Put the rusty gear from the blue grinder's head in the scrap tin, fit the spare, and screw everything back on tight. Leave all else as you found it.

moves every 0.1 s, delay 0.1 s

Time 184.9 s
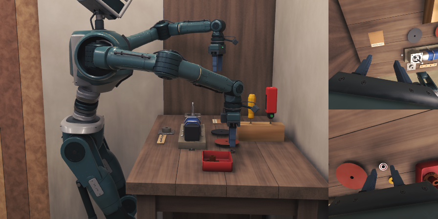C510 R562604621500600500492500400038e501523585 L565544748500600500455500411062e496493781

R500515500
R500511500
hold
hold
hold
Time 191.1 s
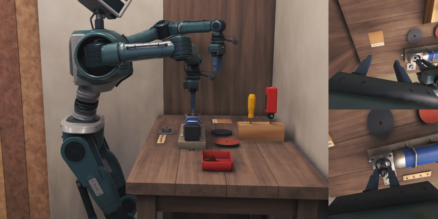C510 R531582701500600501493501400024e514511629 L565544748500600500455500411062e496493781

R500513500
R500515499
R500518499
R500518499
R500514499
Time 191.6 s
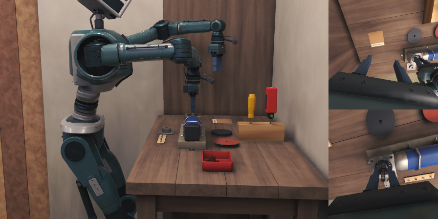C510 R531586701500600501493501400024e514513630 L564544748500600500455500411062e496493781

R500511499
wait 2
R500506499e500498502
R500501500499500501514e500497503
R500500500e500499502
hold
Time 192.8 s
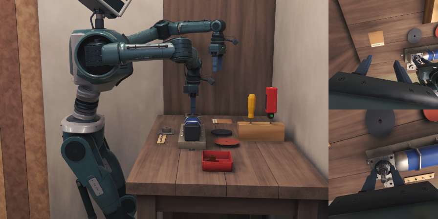C510 R531586701499600500493500400038e514513631 L565544748500600500455500411062e496493781

R500486499
R500489500
R500495500
hold
R500500500500500500476
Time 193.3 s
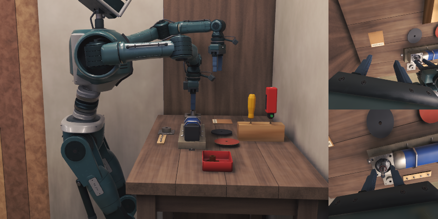C510 R531582701500600500493500400038e514511630 L565544748500600500455500411062e496493781

hold
hold
hold
hold
hold
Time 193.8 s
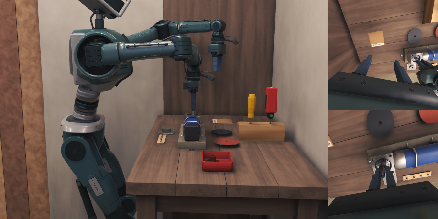C510 R531582701500600500493500400014e514511630 L565544748500600500455500411062e496493781

R500501500
R500506500
R500512500
R500515500
R500514500
hold
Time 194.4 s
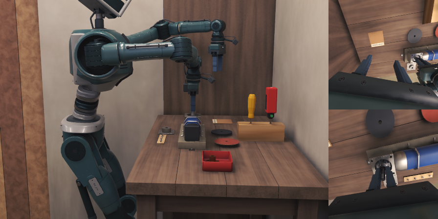C510 R531585701500600500493500400014e514512630 L564543748500600500455500411062e497493781

R500515500
hold
hold
R500507500
R500501500500500500524
R500499500
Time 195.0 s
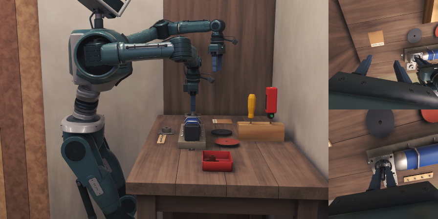C510 R531585701500600500493500400014e514512631 L564544748500600500455500411062e496493781

hold
hold
hold
hold
hold
hold
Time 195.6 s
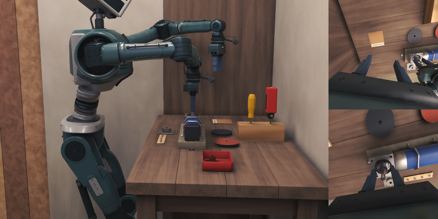C510 R531584701500600500493500400038e514512630 L565544748500600500455500411062e496493781

R500489500
R500477500
R498464500
R492459499500500501517
R476468500
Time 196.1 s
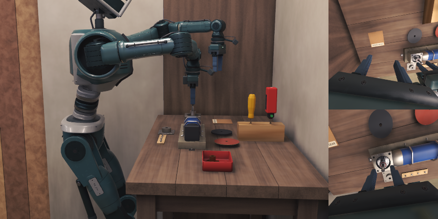C510 R531573701500600500493500400038e514508629 L565544748500600500455500411062e496493781

R459486500e496483494
R451504500e498492497
R453515500e500501500
R460528501e502509505
R467539500
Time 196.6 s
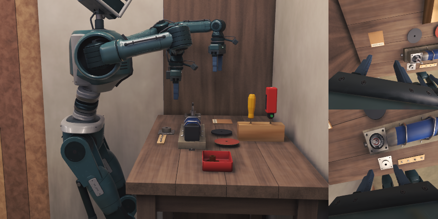C510 R512570701500600500492500400055e512501627 L565544748500600500455500411062e496493781

R478545500
R486546500
R493540500
R498530500
R500517501
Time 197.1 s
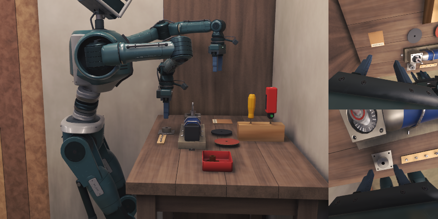C510 R501593701500600500493500400055e514512631 L565544748500600500455500411062e496493781

hold
hold
hold
R500509499
R500519499500501500500
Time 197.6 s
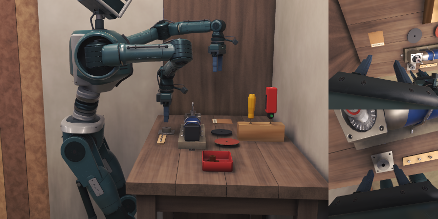C510 R501596701500600500493500400055e514514632 L565544748500600500455500411062e496493781

R500525500
R501524500
R500519500
R500512500
R500505500
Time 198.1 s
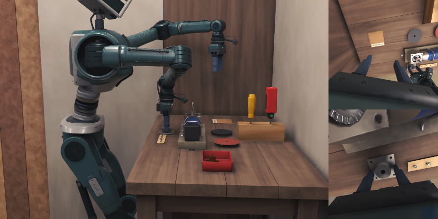C510 R501607701499600500492500400055e514521634 L565544748500600500455500411062e496493781

R500502500
hold
R500500500500501500460
R500500500500501500460
R500500500500500500460
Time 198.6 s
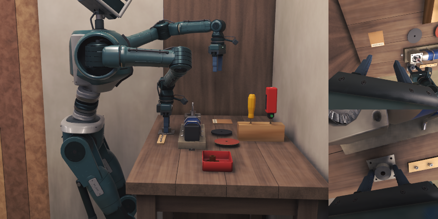C510 R501608701500600500491500400053e514522634 L565544748500600500455500411062e496493781

R500500500500500500460
R500500500500500500490
R500500500500500500490
R500500500500500500490
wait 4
R500489500
R500476500
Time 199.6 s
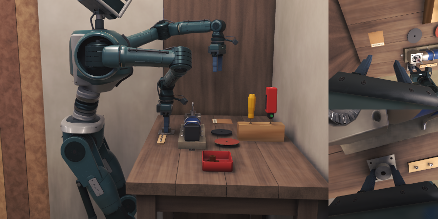C510 R501608701500600500491500400041e514522634 L565544748500600500455500411062e496493781

R502462500
R503454500500499500500
R507450500e498467493
R510449500e497469492
R516451500
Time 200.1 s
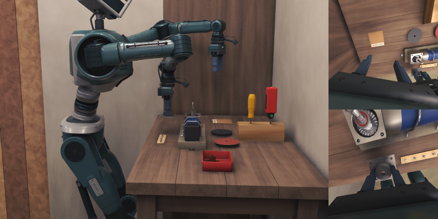C510 R502589701500600500492500400041e514510631 L565544748500600500455500411062e496493781

R523454499
R532462499
R540471500
R546484500
R547496500
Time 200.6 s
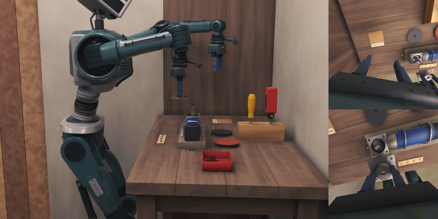C510 R519566701499600500492500400041e512501627 L565544748500600500455500411062e496493781

R535509500500499499500
R519517500
R507513500
R502505500
hold
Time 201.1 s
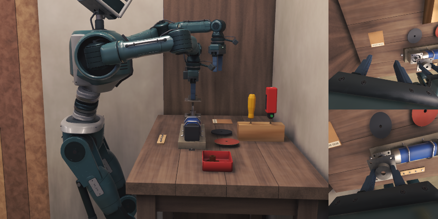C510 R531570701500600500493500400041e513505629 L565544748500600500455500411062e496493781

hold
R500506500
R500512501500501500500
R499516501
R499515500
R500512500
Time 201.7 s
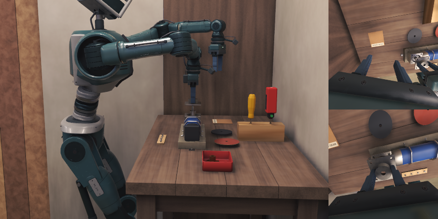C510 R531575701500600500492500400041e513507629 L565544748500600500455500411062e496493781

R500507500
R500505500
R500505500
hold
R500501500
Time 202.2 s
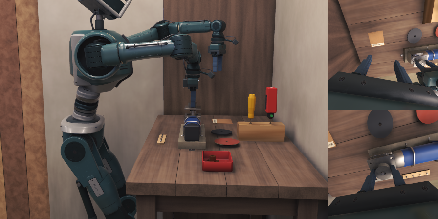C510 R531579701500600500492500400041e514509629 L565544748500600500455500411062e496493781

hold
hold
R500503500
R500507500
R500508500
R500507500
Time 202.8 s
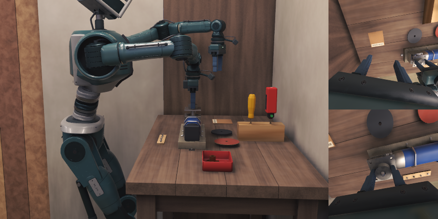C510 R531581701500600500492500400041e514510629 L565544748500600500455500411062e496493781

R500505500
hold
hold
R500507500
R500514501
R500517501
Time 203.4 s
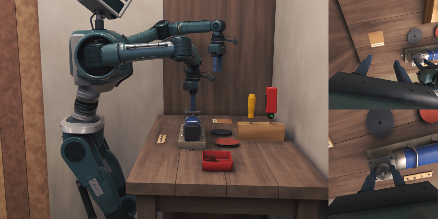C510 R531583701500600500492500400041e514512630 L565544748500600500455500411062e496493781

R500518500
R500518500
R499517501
R499518501
hold
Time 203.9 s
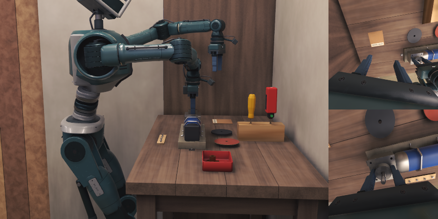C510 R531588701501600500492500400042e514514631 L564543748500600500455500411062e496493781

hold
hold
R499507500e500500498
R499501499501500501513e500497497
R499500499e500498497
hold
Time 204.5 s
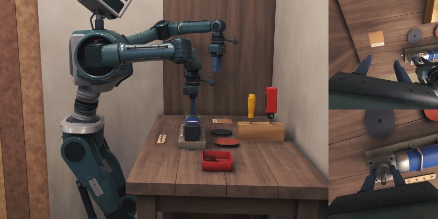C510 R531588701500600500492500400047e514514631 L565544749500600500455500411062e496493781

hold
hold
hold
R500487500
R500473499
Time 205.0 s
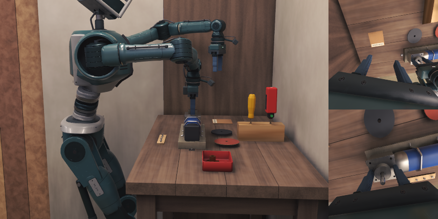C510 R531588701500600500492500400055e514513630 L565544748500600500455500411062e496493781

R497459496
R492457490500500500460
R482467477
R473484463
R467496455
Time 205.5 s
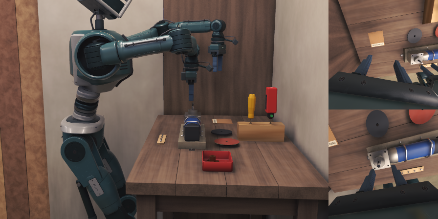C510 R527570696500600500492500400041e513504623 L565544748500600500455500411062e496493781

R466502454
R465508454e487497455
R466513456e485498457
R467519457
R469525459
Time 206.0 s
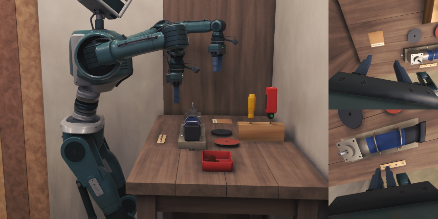C510 R510571673500600501492501400015e507501599 L565544748500600500455500411062e496493781

R473534464
R478541470
R483548478
R488550485
R493545492
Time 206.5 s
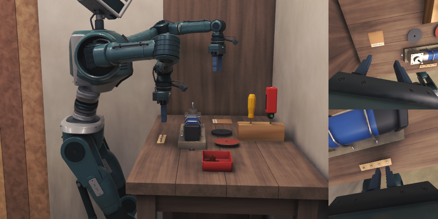C510 R497590656500600501492501400015e501511584 L565544748500600500455500411062e496493781

R498534496e504517505
R500518499e502508504
R500506500
hold
R500500500
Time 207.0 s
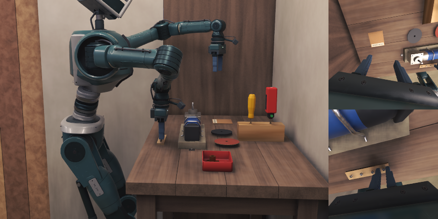C510 R495604653500600500492500400015e501519585 L565544748500600500455500411062e496493781

R501500500
R501503500
R501506500
R500508500
R500507500
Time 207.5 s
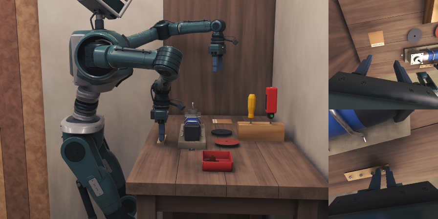C510 R495606653500600500492500400015e501520585 L565544748500600500455500411062e496493781

R500504500
hold
hold
R500500500500499500492
hold
hold
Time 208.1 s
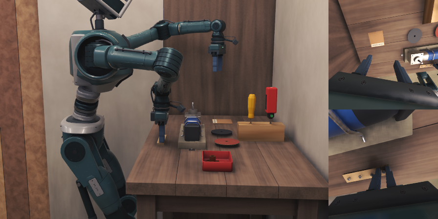C510 R495608653500600500492500400010e502521585 L565544748500600500455500411062e496493781

hold
hold
R500500500500500500497
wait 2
R500487500
R501473501
R503458504
R506450508
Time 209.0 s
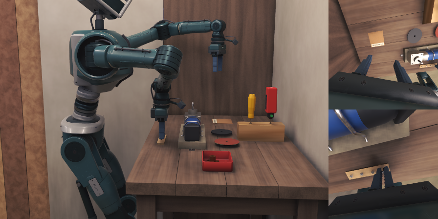C510 R496602654500600501492500400008e501518584 L565544748500600500455500411062e496493781

R512447515e502467508
R518451522e506469517
R524458529
R528465534
R532473539
